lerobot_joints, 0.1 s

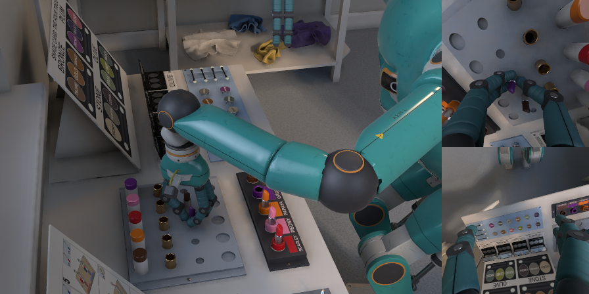R joints 137 55 -65 114 118 -100 4, 385 -49 256, 0 0 -100, 0 100 0, 126, tips 0 -75 146, 12 74 147, -12 74 147. L joints 90 69 -51 89 -97 96 20, 570 297 27, -4 1 -100, 94 -33 -4, 3, tips 0 9 145, 12 -7 146, -12 -14 147. Torso joints 315. Camera 518 1133 816, -1 -80 -60, -100 1 0
{"right_j1.pos": 137.3, "right_j2.pos": 55.1, "right_j3.pos": -65.2, "right_j4.pos": 114.2, "right_j5.pos": 117.5, "right_j6.pos": -100.2, "right_j7.pos": 4.4, "right_grip.pos": 100, "right_thumb_x.pos": 0.0, "right_thumb_y.pos": -74.9, "right_thumb_z.pos": 145.6, "right_index_x.pos": 11.5, "right_index_y.pos": 73.6, "right_index_z.pos": 146.7, "right_middle_x.pos": -11.5, "right_middle_y.pos": 73.6, "right_middle_z.pos": 146.7, "left_j1.pos": 89.8, "left_j2.pos": 68.8, "left_j3.pos": -51.0, "left_j4.pos": 88.6, "left_j5.pos": -96.8, "left_j6.pos": 95.8, "left_j7.pos": 19.6, "left_grip.pos": 2, "left_thumb_x.pos": 0.0, "left_thumb_y.pos": 9.5, "left_thumb_z.pos": 145.2, "left_index_x.pos": 11.5, "left_index_y.pos": -6.9, "left_index_z.pos": 146.4, "left_middle_x.pos": -11.5, "left_middle_y.pos": -13.7, "left_middle_z.pos": 146.6, "t1.pos": 315.3}

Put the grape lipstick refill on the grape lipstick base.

{"right_j1.pos": 137.3, "right_j2.pos": 55.1, "right_j3.pos": -65.1, "right_j4.pos": 114.2, "right_j5.pos": 117.5, "right_j6.pos": -100.2, "right_j7.pos": 4.4, "right_grip.pos": 100, "right_thumb_x.pos": 0.0, "right_thumb_y.pos": -74.9, "right_thumb_z.pos": 145.6, "right_index_x.pos": 11.5, "right_index_y.pos": 73.6, "right_index_z.pos": 146.8, "right_middle_x.pos": -11.5, "right_middle_y.pos": 73.6, "right_middle_z.pos": 146.8, "left_j1.pos": 90.3, "left_j2.pos": 69.2, "left_j3.pos": -50.7, "left_j4.pos": 89.3, "left_j5.pos": -96.2, "left_j6.pos": 96.5, "left_j7.pos": 20.1, "left_grip.pos": 0, "left_thumb_x.pos": 0.0, "left_thumb_y.pos": 4.5, "left_thumb_z.pos": 143.1, "left_index_x.pos": 11.5, "left_index_y.pos": -4.2, "left_index_z.pos": 145.3, "left_middle_x.pos": -11.5, "left_middle_y.pos": -8.7, "left_middle_z.pos": 144.6, "t1.pos": 315.3}
